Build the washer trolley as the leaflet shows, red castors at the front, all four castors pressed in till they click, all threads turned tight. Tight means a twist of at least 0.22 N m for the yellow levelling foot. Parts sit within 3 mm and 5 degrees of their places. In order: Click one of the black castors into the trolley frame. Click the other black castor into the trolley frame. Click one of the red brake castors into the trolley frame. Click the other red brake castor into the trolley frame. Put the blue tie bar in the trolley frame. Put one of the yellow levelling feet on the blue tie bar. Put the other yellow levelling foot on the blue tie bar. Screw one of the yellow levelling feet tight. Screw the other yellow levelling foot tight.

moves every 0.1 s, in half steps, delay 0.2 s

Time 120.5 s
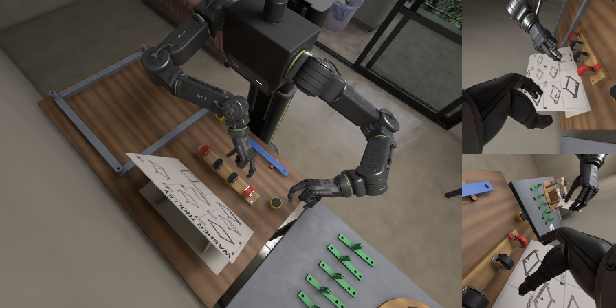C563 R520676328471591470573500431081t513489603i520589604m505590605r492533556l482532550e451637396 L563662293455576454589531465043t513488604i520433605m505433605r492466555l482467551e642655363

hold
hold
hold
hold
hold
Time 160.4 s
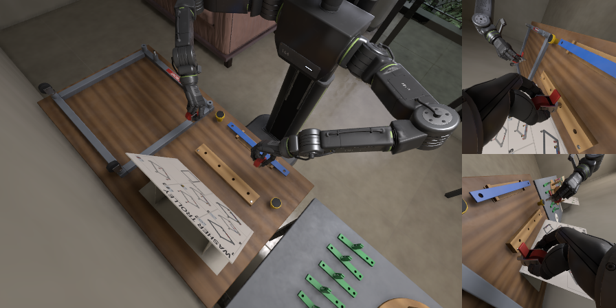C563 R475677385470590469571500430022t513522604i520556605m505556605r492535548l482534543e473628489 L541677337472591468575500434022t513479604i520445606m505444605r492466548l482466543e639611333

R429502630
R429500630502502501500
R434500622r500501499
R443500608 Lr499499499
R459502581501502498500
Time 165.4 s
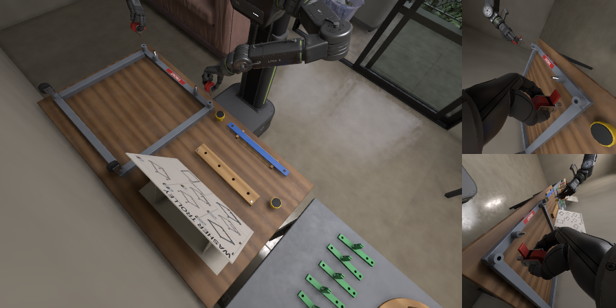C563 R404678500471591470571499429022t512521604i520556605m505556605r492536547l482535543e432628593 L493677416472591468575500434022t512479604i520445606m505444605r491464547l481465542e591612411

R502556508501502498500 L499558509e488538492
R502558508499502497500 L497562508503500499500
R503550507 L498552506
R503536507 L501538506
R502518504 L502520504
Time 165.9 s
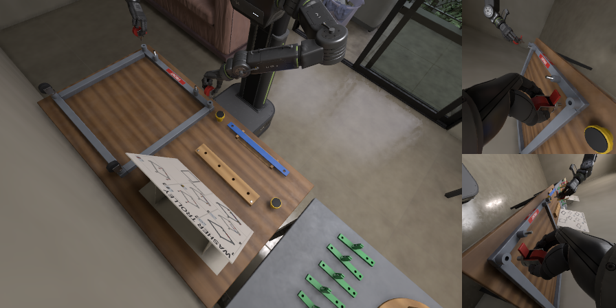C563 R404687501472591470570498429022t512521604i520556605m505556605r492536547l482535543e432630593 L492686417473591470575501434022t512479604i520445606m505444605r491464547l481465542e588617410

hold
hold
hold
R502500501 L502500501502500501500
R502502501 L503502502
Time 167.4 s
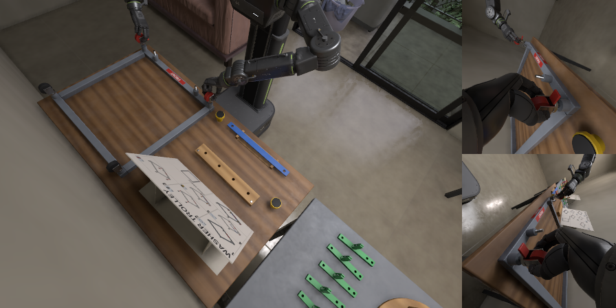C563 R404694502472591470570498429022t512521604i520556605m505556605r492536547l482535543e432632592 L492693417472592471575502434022t513479604i520445606m505444605r491464547l481465542e587620409

hold
hold
R502504501 L502504501
R502510501 L502510501
R502518501 L503518502
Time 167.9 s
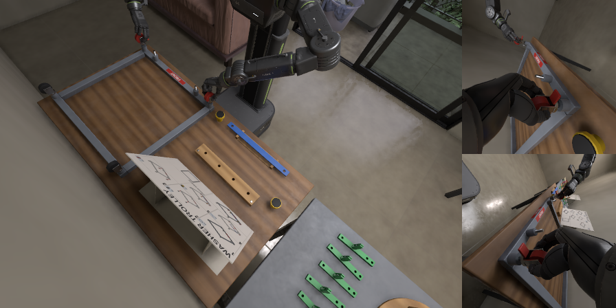C563 R404694502472591470570498429022t512521604i520556605m505556605r492536547l482535543e432632592 L492693417472592471575502434022t513479604i520445605m505445605r491464547l481465542e587621409

R503522499 L503522502
R504524501 L503524502
R503524502 L502524501
R503522502 L502522501
R502524501 L502524501
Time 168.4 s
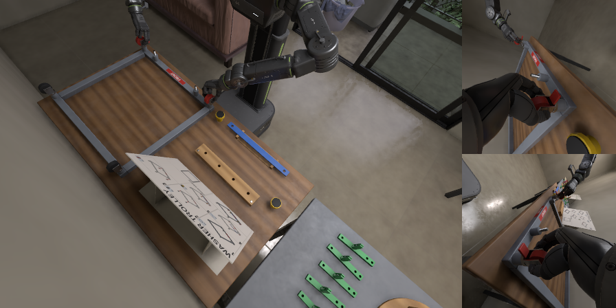C563 R404698502472591470570498428022t511521604i520556605m505556605r492536547l482535543e431633591 L492697417472591471575502434022t512479604i520445605m505445605r491464547l481465542e586622409

Rt505517496m500492498
R498520499503500499500 Lt503481495
R498512499t505518496i500493499m500492498 L501512498e496496499
R500504500 L501504498e500494500
R500496500 L501496498
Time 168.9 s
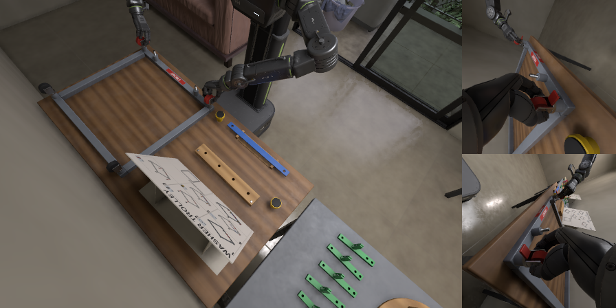C563 R404698502471591470570498428022t509521604i519555604m505556605r492536547l482535543e431633591 L492698418471591471575503434021t510479604i520446605m505445604r491464547l481465542e585623409

R500490500 L503490499
hold
hold
R502494501
Rt502517495i498491497m500491496
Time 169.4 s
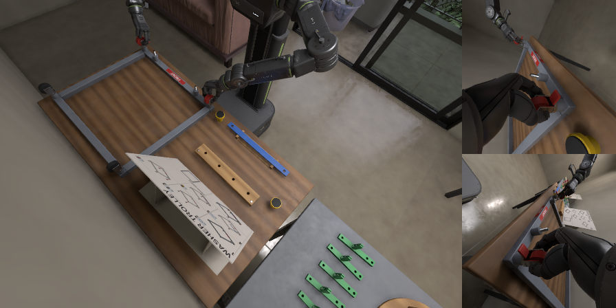C563 R404698502472592471570498428022t511521604i521556605m505556605r492536547l482535543e431633591 L492697417472592471575502434022t512479604i520445605m505444605r491464547l481465542e586622409

hold
Lt501482495
Rt501509498i499496499m499495499 L502494501t500491498i499506499m500504499
R502492501t500501500i501500500m499500500 L502492501t500501500i500501500m500501500
Rt500499500i500501500m500501500 Li500499500m500499500
R503492499t500498500i500501500m500501500 L502492501t500501500i500499500m500499500
Rt500498500i500502500m500502500 Lt500501500i500498500m500498500
Rt500498500i500503500m500502500 L503498502t500502500i500497500m500497500
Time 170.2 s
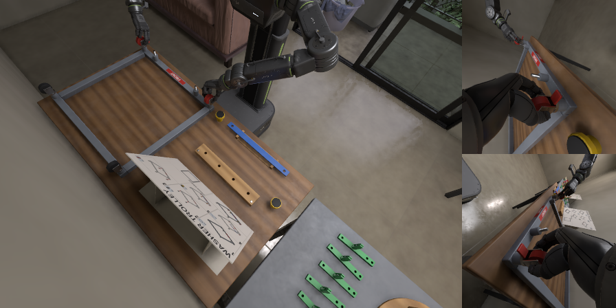C563 R404697502472591471570498428026t511520605i520558606m506558606r492536547l482535543e431633591 L492696417472592471575502434025t512481605i520443606m505443606r491464547l481465542e586621409

Rt500493500i500508500m500508500r500500502l500500502 Lt500508500i500491500m500492500r500501503l500501503
Rt501494500r500499503l500499503 Lt500506500
Rr500498506l500498505 Lr500501506l501502505
Rr500500504l500499503 Lr500501503l500500503
Rr500500502l500500503 Li499500499l500500502
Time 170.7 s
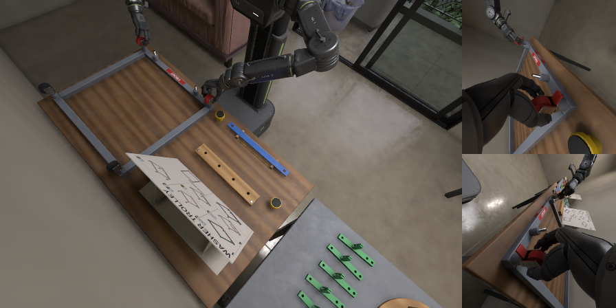C563 R404696502472592471570498428041t512513605i520566606m506566606r492534550l482534546e431633591 L492696417472592471575502434040t512487605i520434606m505434606r491465550l481466546e586621409

R502486501r500500502 L502486501r500500502l500500501
R501462503 L502462501l501500501
R506434494498504499500i500501500l501500501 L503434499502496501500i500499500l501500501
R515414484501514496500r500500502 L503418495504486501500r500500502l501500501
R534422460501528491500 L505424489510470499500
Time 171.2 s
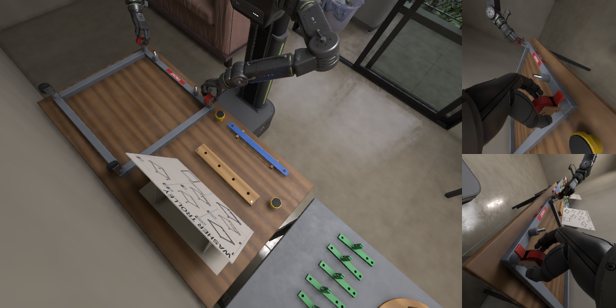C563 R404692502472591471569498428042t512512605i520566606m506567606r492534554l482533549e432631592 L492691417472592471575502434041t512488605i520434605m505434606r491466554l482466548e588620409

R551444433502546487500l500500501 L504448479514452500500
R567472413500562481500e482492462 L504474472519438500500l500501501e512494503
R577488397500570478500l500499501e474494442 L503490466522430500500
R582494394498574477500 L506496466522428500500
R584496390498574477500 L507496464522426500500
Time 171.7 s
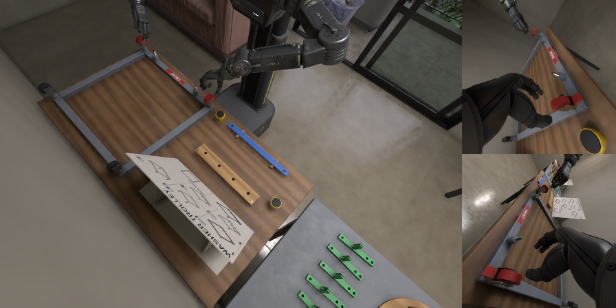C563 R414682489473595482542494409042t512512605i520567605m506567606r492534556l482533550e430629588 L493681413482595473593507463041t512488605i520434605m505434606r491466555l482467550e592616410

R584496390498576477500 L507496464522426500500
R583494389497576479500 L506498466523424501500
R581496391497578479500 L506498466522424500500
R580496390497578479500e492526344 L506498466521424502500
R580498392498578477500e506522334 L507498464521426502500
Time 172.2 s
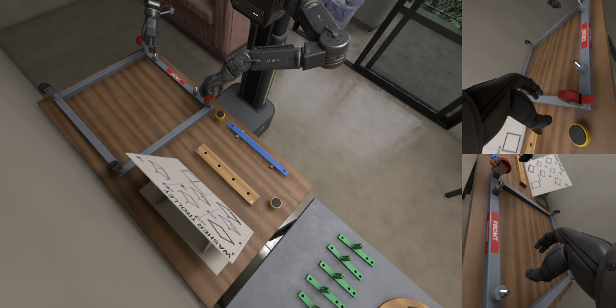C563 R431681467483598494489492401042t512512605i520567605m506567606r492534556l482532550e424632565 L494681406495598483598508517041t512488605i520434605m505434606r491466555l482468550e592620410

R580498392500576478500e521508327 L507498464521426502500
R578498400502572479500e531488336 L508498467522430500500
R569500414501562484500e538468355 L506498473517438499500
R552498436500546488500e534464393 L503498481513454499500
R530498465499528494500e524472434 L501498491
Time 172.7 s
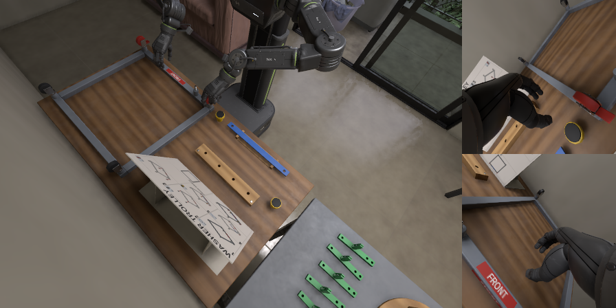C563 R447681445497600500440498420042t512512605i520567606m506567606r492534556l482532550e427632532 L496681398500600497577502564041t512488605i520434605m505434606r491466555l482468550e588621409

R513498487499512497500 L501498498e491498499
R502498501 L501498503500498500500e496498499
Le496494499
hold
hold
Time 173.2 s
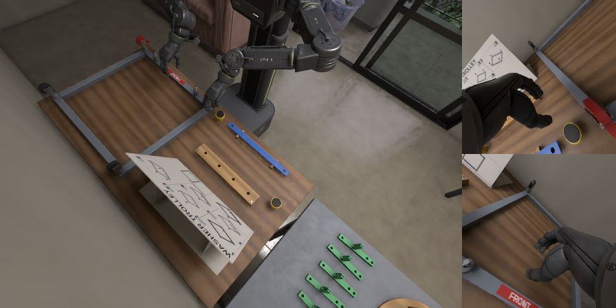C563 R451681440500600500430500428042t512512605i520567605m506567606r492534556l482532550e430628524 L496681397500600500569500572041t512488605i520434605m505434606r491466555l482468550e587620409

hold
R499500502
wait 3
B500502500
B499509500
R501498503 B498518500
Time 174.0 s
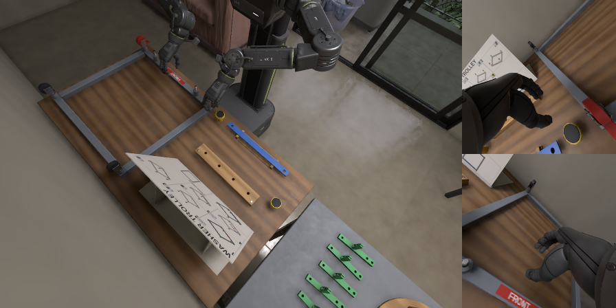C563 R450681440500600500430500428042t512512605i520567605m506567606r492534556l482532550e430628524 L496681397500600500569500572041t512488605i520434605m505434606r491466555l482468550e587620409

B496528500
B495538500
B494546499
B493553499
B492559500
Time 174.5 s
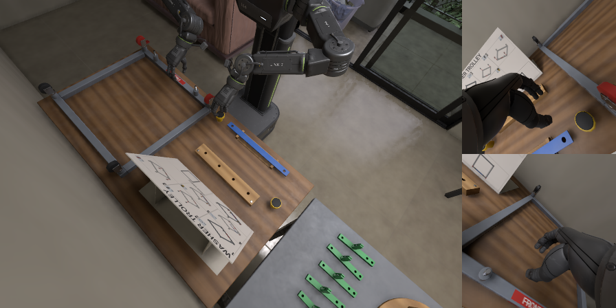C563 R465681430500600500430500428042t512512605i520567606m506567606r492534556l482532550e443628515 L511681387500600500569500572041t512488605i520434605m505434606r491466555l482468550e599620400

B492563500
B492566499
B492567499
B491567500
B491565500
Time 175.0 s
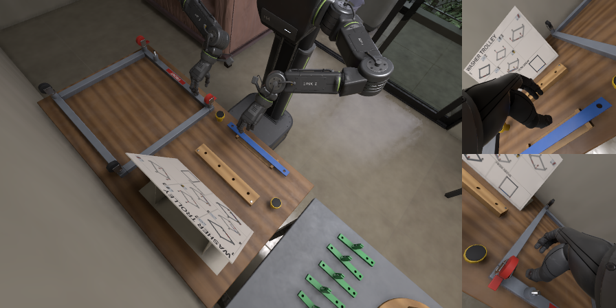C563 R492681410500600500430500428042t512512605i520567606m506567606r492534556l482532550e470628497 L537681367500600500570500572041t512488605i520434605m505434606r491466555l482468550e625620381

B492561500
B493556499
B494550500
B495543500
B496534500
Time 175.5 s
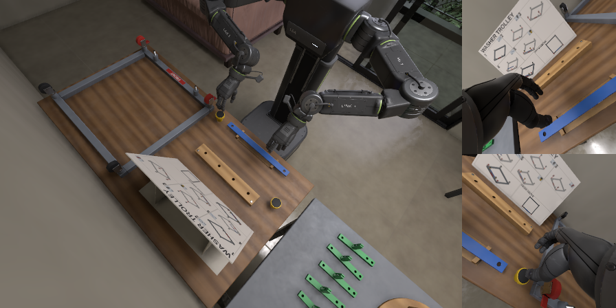C563 R514681395500600500430500428042t512512605i520567606m506567606r492534556l482532550e494628479 L560681351500600500570500572041t512488605i520434605m505434606r491466555l482468550e650620363

B497524499
B498514500
hold
hold
hold
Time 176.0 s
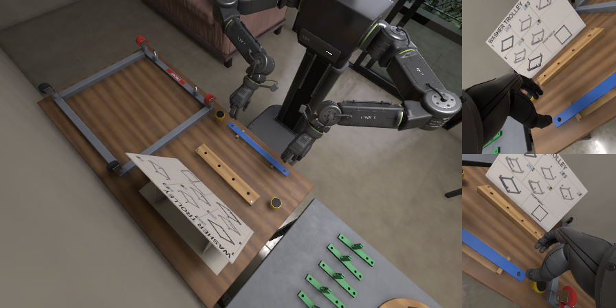C563 R523681388500600500430500428042t512512605i520567606m506567606r492534556l482532550e503628472 L569681344500600500570500572041t512488605i520434605m505434606r491466555l482468550e659620356

hold
hold
hold
hold
hold
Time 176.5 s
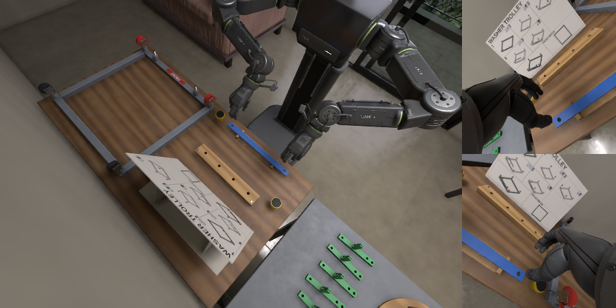C563 R523681388500600500430500428042t512512605i520567605m506567606r492534556l482532550e503628472 L569681344500600500570500572041t512488605i520434605m505434606r491466555l482468550e659620356

R501528503e503494492 L498526503
R501558503e506494487 L499556502e485524497
R502586501e508506484 L499586502
R500594500e509522487 L499594502
R501584503500498500500e509530487 L499586504
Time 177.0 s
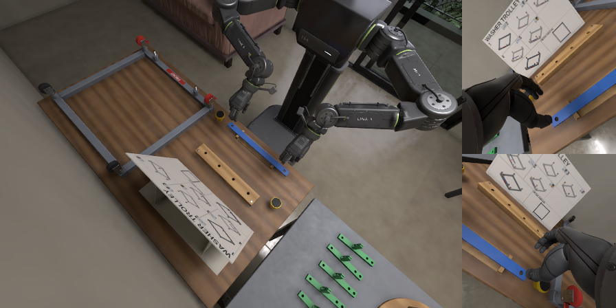C563 R523688388500600500430500428042t512512605i520567605m506567606r492534556l482532550e504628471 L568688344500600500570500572041t512488605i520433605m505434606r491466555l482468550e658623356

R499562504 L501562503
R502534504 L501534503
R501514503
hold
L501500503
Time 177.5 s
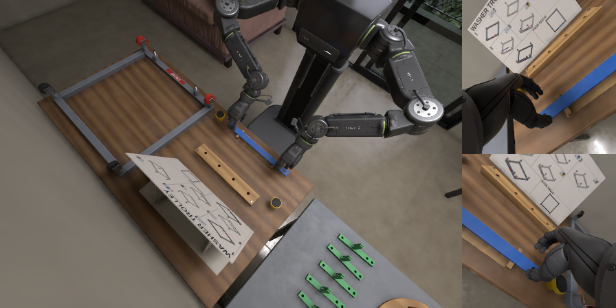C563 R523701388500600500431500428042t512512605i520567606m506567606r492534556l482532550e505632469 L568701344500600500570500572041t512488605i520433605m505434606r491466555l482468550e655629356

hold
hold
hold
hold
L499498504
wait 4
R501512503 L502510501500498500500
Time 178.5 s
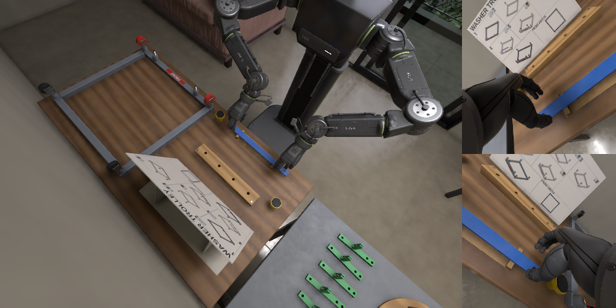C563 R523701388500600500431500428042t512512605i520567606m506567606r492534556l482532550e505632469 L568701345500600500570500572041t512488605i520433605m505434606r491466555l482468550e655629356

R501524503 L502524501
R502538501 L502538501
R502544501 L502544501
R502542501 L502540501
R502532501t500503500i500497500m500496500 L502532501t500497500i500503500m500504499
R501520503t500505500i500495500m500494500 L501520503t500495500i500505500m500506499
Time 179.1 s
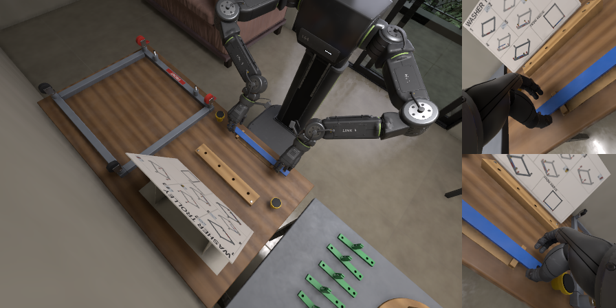C563 R523708388500600500431500428042t512512605i520567606m506567606r492534556l482532550e506637468 L568708344500600500569500572041t512488605i520433605m505434606r491466555l482468550e654633356

R501510503t500505500i500495500m500494500
Rt500505500i500494500m500494500 Lt500495500i500505500m500505500
Rt500505500i500494500m500494500 Lt500495500i500505500m500504500
Rt500505500i500494500m500494500 Li500505500m500504500
Rt500505500i499494500m500493499 Lt500495500i500505500m500504500
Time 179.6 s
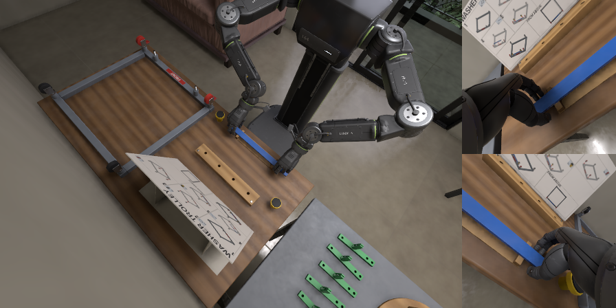C563 R523711388500600500431500428029t512518605i520560606m506559606r492534556l482532550e507639468 L568711345500600500569500572029t512482605i520440605m505441605r491466555l482468550e653634356

Rt500500499i499494500m500498499 Lt500495500i500505500m500505500
Rt501505498i499498499m500497498l500500499 Lt500499500i500501500m500501500
Rt501512497i500497498m499495498r500500498l500500498 Lt501493498i500502499m500502499
Rt501517496i499495498m499494498l501500498 Lt501488497i499504499m500504498r500500497l501500498
R501488503m499493498r500500497l501500498 L501488503t502485496i499506498m499506497
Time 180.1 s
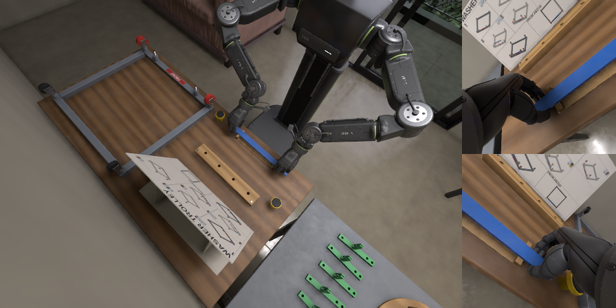C563 R523711388500600500431500428023t512519604i520555606m506555605r492534555l482532550e507639468 L568711345500600500569500572023t512480605i520444606m506444606r491466555l482468550e653634356

R501468503i499494498l501501498e497478498 L501470503t501487496
R501436503i499493498m500492497r500500498l501500498e491460503 L501436503t501486496i499508498m500507497r500500498l501500498e508464498
R501400503r500500498l500500498e487442508 L501400503m500507498r500500498e516452498
R496378509e483430518 L497376508r500500498l500500498e514442500
R488372518r500500498l500500498e480426530 L488372518e507442500
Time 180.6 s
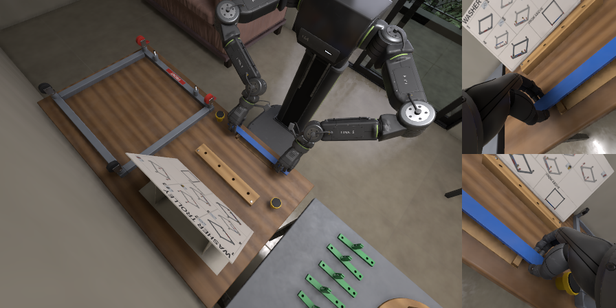C563 R523703388500600500431500428022t512521604i520555605m505555606r492534552l483533546e505633469 L568703344500600500569500572021t512478604i520444605m505444605r492466552l483467547e655630356

R469392540500500500500e478420548 L469394540r500500498l500500498e479452498
R444426566r500500498l500501498e470434578 L444426566e443468499
R421458591e467454605 L421460591e406482501
R404482609e466480628 L404480609r500499498l500499499e383492507
R403494611r499501499l500501499e472502633 L404492609e379498513
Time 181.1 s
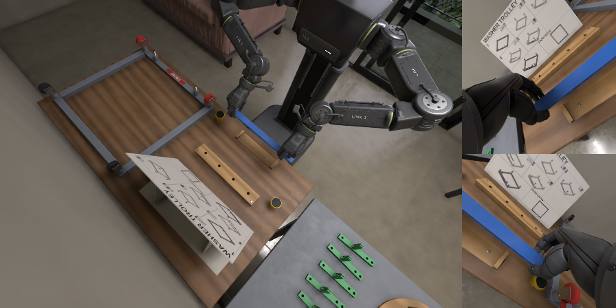C563 R516683397500600500431499428022t512521604i520555605m505555606r492534549l482534544e500619481 L561683353500600500569500572021t512478604i520444605m505444605r492466549l482467545e650621356

R414498601 L415496600e387504519
R438498576 L439498575e413502519
R466498545 L467498543
Rr500501499l500501500
L501498503r500499499l500499499
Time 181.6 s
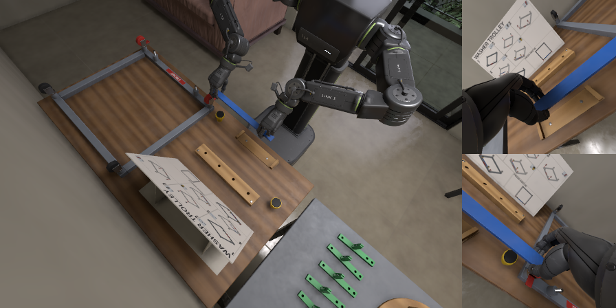C563 R500683414500600499431500428022t512521604i519555605m505555606r491535548l482535543e496620504 L545683371501600500569500572021t512478604i520444605m505444605r492465548l482466544e629621359

hold
hold
hold
hold
hold
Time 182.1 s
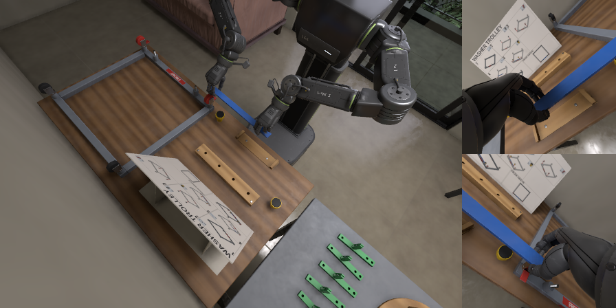C563 R499683415500600500431500428022t512521604i520555605m505555606r491536547l482535543e496620504 L544683372500600500569500572021t512478604i520444605m505444605r492465547l482465543e628621359

R504498501 L504500498
hold
hold
hold
hold
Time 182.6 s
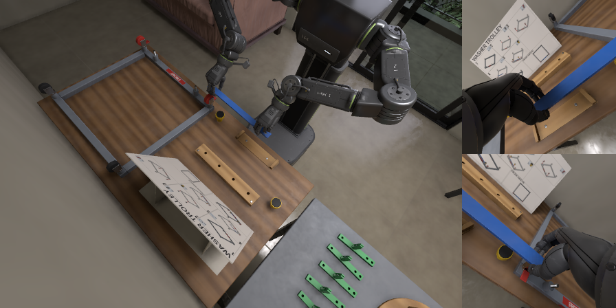C563 R499683415500600500431500428022t512521604i520555605m505555606r491536547l482535543e496620504 L544683372500600500569500572021t512478604i520444605m505444605r492465547l482465543e629621359

B500498500
B500492500
B500483500
Rt500514496i500494498 B500473500
R496498507 B501464500
B501456500
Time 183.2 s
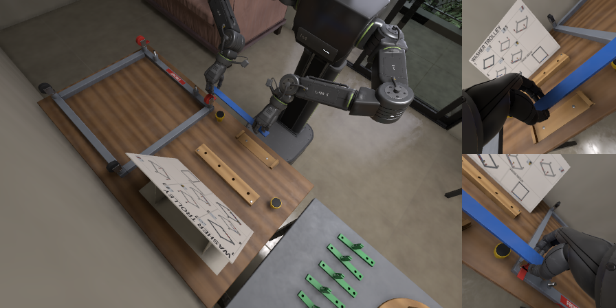C563 R495682419500600500431500428022t512521604i520555605m505555606r491536547l482535543e492620508 L540683375500600500569500572021t512478604i520444605m505444605r492465547l482465543e624621363

B501449500
B500442501
B501438501
B501434500
B501432500
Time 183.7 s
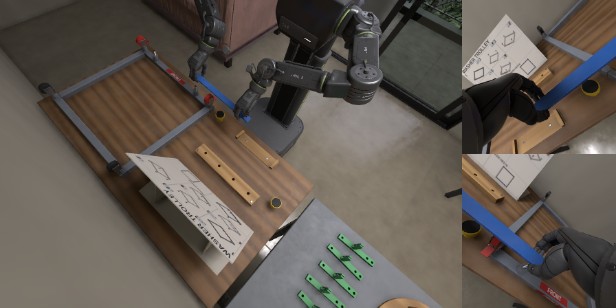C563 R475682437500600500431500428021t512521604i520555605m505555606r491536547l482535543e472620526 L520683393500600500569500572021t512478604i520444605m505444605r492465547l482465543e605621381

R499500502 B501431500
B501431500
B501433500
B501436500
B501441500
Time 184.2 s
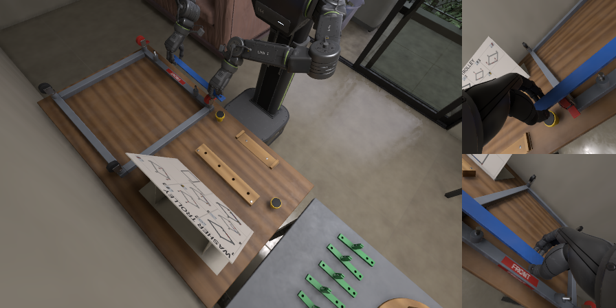C563 R446683463500600500431500428021t512521604i520555605m505555606r491536547l482535543e446620550 L491683420500600500569500572021t512478604i520444605m505444605r492465547l482465543e579621405

B500447500
B500454501
B500461500
B501470500
B501479500
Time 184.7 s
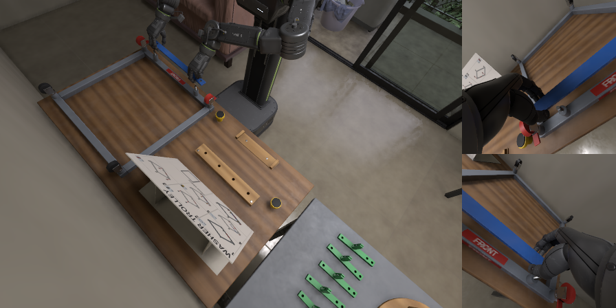C563 R428683480500600500431500428021t512521604i520555605m505555606r491536547l482535543e427620567 L473683436500600500569500572021t512478604i520444605m505444605r492465547l482465543e560621422

Lt500487497m500508497r500499500l500499500 B500488500
hold
hold
hold
hold
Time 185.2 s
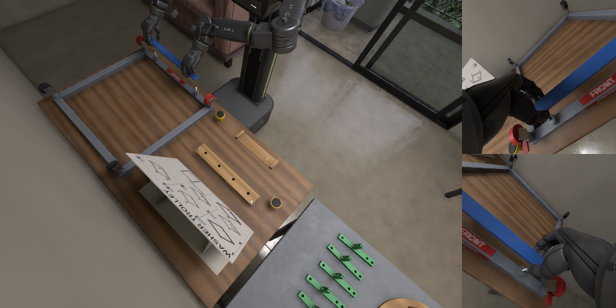C563 R425682483500600500431500428021t512521604i520555605m505555606r491536547l482535543e422620571 L470683439500600500569500573021t512479605i519445605m506445605r492464547l481465543e555621426

hold
hold
hold
hold
R504522498 L504522498
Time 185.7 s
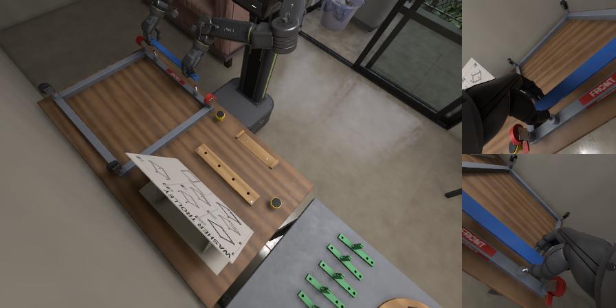C563 R425683483500600500431500428021t512521604i520555605m505555606r491536547l482535543e422620571 L470683439500600500569500573021t512479605i519445605m506445605r492464547l481465543e555621426

R503546495499500502500 L505544496497500501500
R504562493 L506560494
R504556493497498501500 L506556494
R505536496 L505536496499498502500
R503516499 L504516501
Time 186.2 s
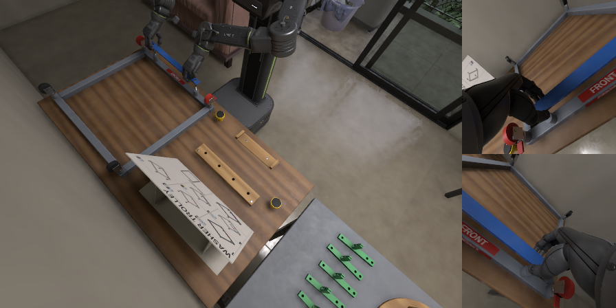C563 R425692481500600499431499427021t512521604i520555605m505555606r491536547l482535543e422624569 L471692438500600499569500573021t512479605i519445605m506445605r492464547l481465543e554626426

hold
hold
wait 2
R502500501 L502500501
R502504501 L500502500
R502508501 L500506500
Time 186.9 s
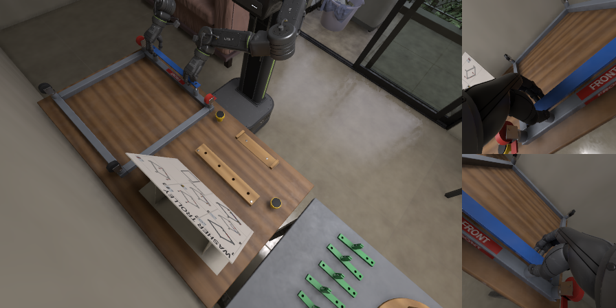C563 R425693481500600499432499427021t512521604i520555605m505555606r491536547l482535543e422626569 L471693438500600499568501573021t512479605i519445605m506445605r492464547l481465543e554627426

R502510501 L500510500500502500500
R502512501 L502512501
R502514501 L502514501t502486496i500506498
R502514501 L502514501
R502510501 L502512501
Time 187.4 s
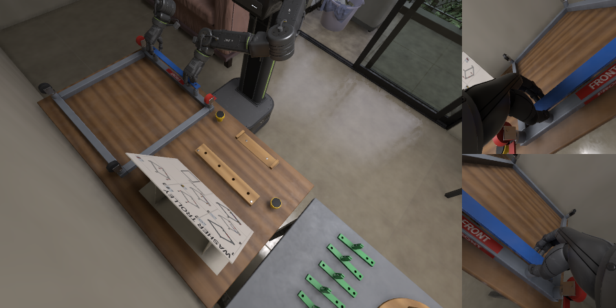C563 R425695481500600499432499427021t512521604i520555605m505555606r491536547l482535543e422627568 L470695438500600499569501573021t512479605i519445605m506445605r492464547l481465543e554629426

R502506501
Le497496501
hold
hold
hold
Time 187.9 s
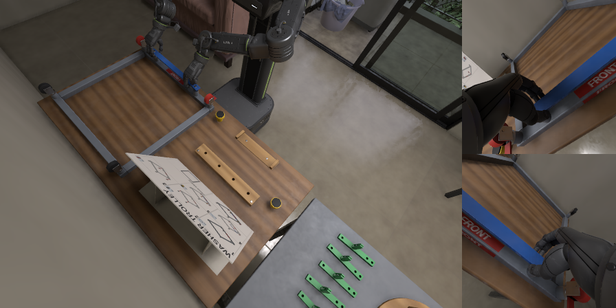C563 R425697481500600499431499427021t512521604i520555605m505555606r491536547l482535543e422628568 L470697438500600499569501573021t513479604i520445605m506445605r492464547l481465543e554629427

R502502501 L502502501
R502508501 L502508501
R502514501 L503512499
R502518501 L503516499
R502516501e501506491 L502514501
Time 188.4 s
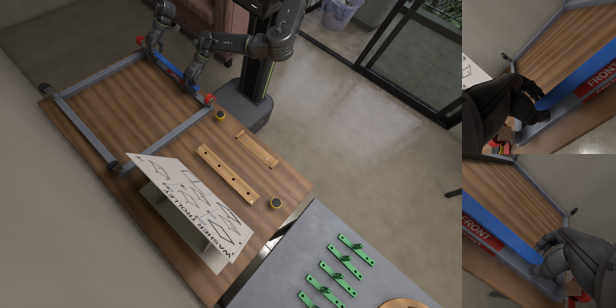C563 R425699481500600499431499427021t512521604i520555605m505555606r491536547l482535543e422628568 L470699438500600499569501573021t513479604i520445605m506445605r492464547l481465543e553630427

R503514502e501504491 L502512501
R503508502e501502491
Re501504496
L503500502
hold
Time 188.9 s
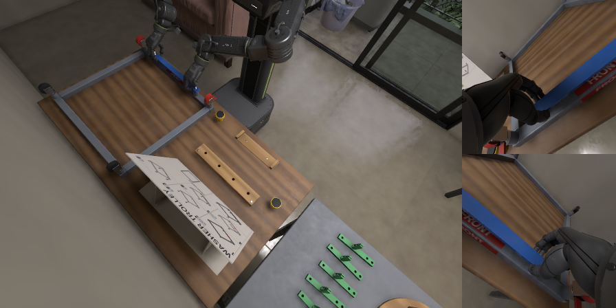C563 R425702481500600499431499427021t512521604i520555605m505555606r491536547l482535543e422629567 L470701438500600499569501573021t513479604i520445605m506445605r492464547l481465543e553631427

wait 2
R502498501t500507499i500497500m500496499 L502496501t500493499i499503500m499503499
R502496501t500501500i500500501m500499500 L502494501t501500500i500501500m500501500
R502494501t500499500i500501500m500501500 Lt500501500i500499500m500499500
Rt500499500i500502500m500502500 Lt500501500i500498500m500498500
Rt500498499i500502499m500502499 Lt500501500i500497500m500497500
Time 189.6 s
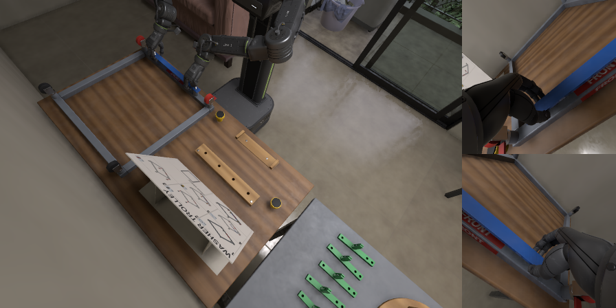C563 R425701481500600499432499427025t512519605i521557606m506556606r491536547l482535543e422629567 L470700438500600499569501573024t513481605i520444605m506443605r492464547l481465543e553631427

Rt500498500i500503500m500503500 Lt500502500i500497500m500497500
Rt500493500i500507500m500509500r500500501l500498502 Lt500507500i500493500m500492500r500502502l501502502
Rt500495500i500507500m500508500r500498505l500499502 Lt500506500r500502503l500501502
Rl501498505 Li500495500r500502506l500501503
Ri499502500r500499503l501499503 Ll500501502
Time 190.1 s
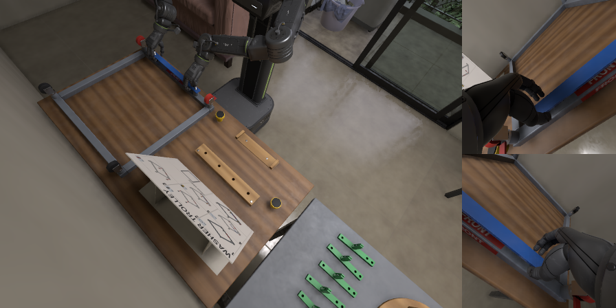C563 R425701481500600499432499427037t512514604i521563605m506564606r491535549l481534544e422629567 L470700438500600499569501573037t513486605i520437605m506436605r492465549l482466544e553631427

R502488501r500500502 L502486501l501502503
R503466499r500500502l500500501 L502466501r500500502l501501503
R503436499t501495501i500505500m500505500e498466506 L504436498t500504500i500495500m500495500l501501502e508462496
R504404501499496502500t501492501i500508500m500508500r500500502l500500501e500450514 L509408494t500508500i500492500m500492500r500500502l500500502e519446493
R508398505500486500500r500500502l500500501 L523402477500504500500e540442490
